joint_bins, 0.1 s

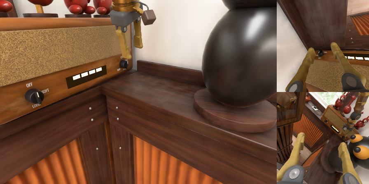R joints 143 21 19 105 41 -66 34, 401 -56 267, -30 87 -39, 86 43 29, 100. L joints 141 -2 -19 105 30 -16 54, 535 371 132, 36 17 -92, -93 -2 -37, 48. Torso joints 619. Camera 165 57 214, 71 56 -43, 62 -79 -1

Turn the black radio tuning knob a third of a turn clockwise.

128 128 128 128 128 128 128 255 126 130 130 127 105 127 120 123 128
